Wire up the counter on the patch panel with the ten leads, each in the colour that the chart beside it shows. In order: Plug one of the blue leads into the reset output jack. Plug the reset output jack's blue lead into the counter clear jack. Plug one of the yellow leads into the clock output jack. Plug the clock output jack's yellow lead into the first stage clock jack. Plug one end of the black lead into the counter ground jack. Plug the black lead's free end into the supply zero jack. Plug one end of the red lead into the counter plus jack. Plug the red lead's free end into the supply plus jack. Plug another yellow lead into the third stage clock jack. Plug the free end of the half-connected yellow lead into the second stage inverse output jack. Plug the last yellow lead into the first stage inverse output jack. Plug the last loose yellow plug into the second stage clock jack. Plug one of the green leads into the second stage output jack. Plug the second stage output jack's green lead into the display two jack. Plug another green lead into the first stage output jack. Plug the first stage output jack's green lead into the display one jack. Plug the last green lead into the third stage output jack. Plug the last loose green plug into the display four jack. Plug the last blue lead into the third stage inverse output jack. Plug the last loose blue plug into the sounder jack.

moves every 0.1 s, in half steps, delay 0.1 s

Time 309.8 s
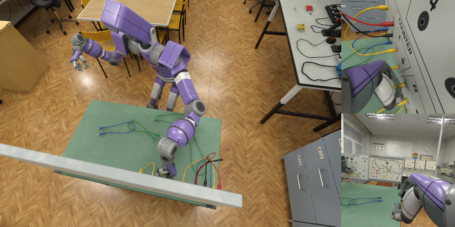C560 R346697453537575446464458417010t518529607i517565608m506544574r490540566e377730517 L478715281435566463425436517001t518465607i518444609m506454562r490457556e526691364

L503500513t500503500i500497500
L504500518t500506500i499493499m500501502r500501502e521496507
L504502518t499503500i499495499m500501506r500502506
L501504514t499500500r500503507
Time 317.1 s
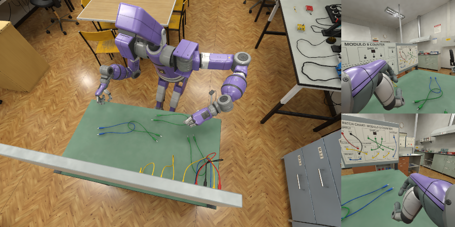C560 R383732405528582450425486435010t518529607i517565608m506544574r490540566e415747493 L518697353434575509557542571010t517471607i518436608m506456574r490459566e597669431

B494519545
B497512528
B499505513
B501505513
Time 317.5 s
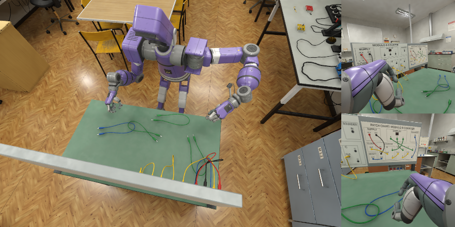C560 R403731391535582454435486425010t518529607i517565608m506544574r490540566e422747483 L544697358434575499546542578010t517471607i518436608m506456574r490459566e610669446

B502511526
B502519545
L508502498500500500500 B502525558
B502529565
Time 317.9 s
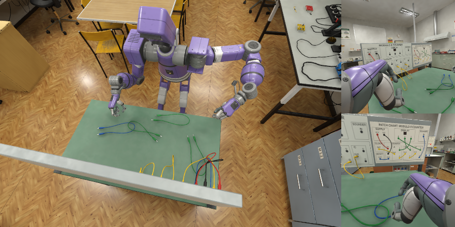C560 R413732383538582457441486421010t518529607i517565608m506544574r490540566e426747476 L555697361434575494541542581010t517471607i518436608m506456574r490459566e616669453

B503529566
B503527562
B502521550
B501514533
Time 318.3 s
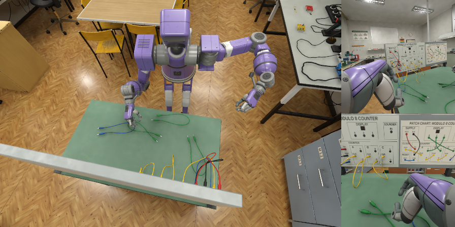C560 R446732364546582466459486410010t518529607i517565608m506544574r490540566e440747456 L591697372437575481523542588010t517471607i518436608m506456574r490459566e631669476

B500506516
hold
hold
hold
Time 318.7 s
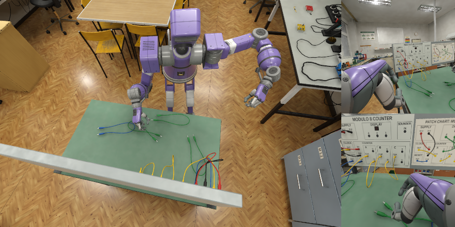C560 R454731361548582468463486408010t518529607i517565608m506544574r490540566e442747454 L597697375438575478519542589010t517471607i518436608m506456574r490459566e632669480

hold
hold
hold
R518514492e504502504
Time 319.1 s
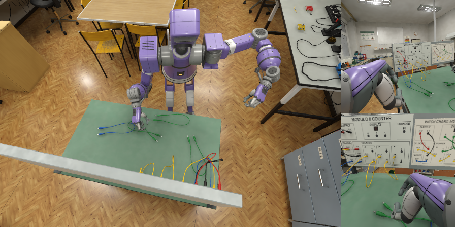C560 R453731361548582468462486408010t518529607i517565608m506544574r490540566e442747454 L597697375438575478519542589010t517471607i518436608m506456574r490459566e632669480

R538530484e500500512
R548542480e512502514
R548548480e512500514
R542554482e506500518
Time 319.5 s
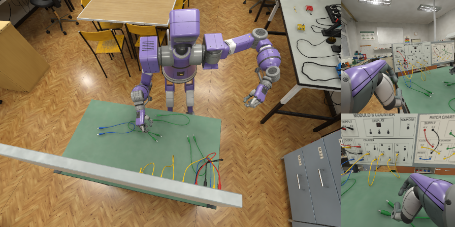C560 R459737358548582468463486408010t518529607i517565608m506544574r490540566e443747456 L597697375438575478519542589010t517471607i518436608m506456574r490459566e632669480

R532552486500502502500e510500518
R522546492e514500516
R514538496500500500500e502498516
R506530498e494496512
